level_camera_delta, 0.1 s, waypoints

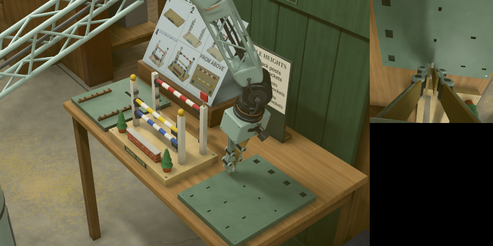R 142 1088 1365, -15 97 20, -80 0 -60, 5. Camera 1938, 0 56 83, 100 1 0

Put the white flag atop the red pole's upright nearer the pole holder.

R500490500500499501495
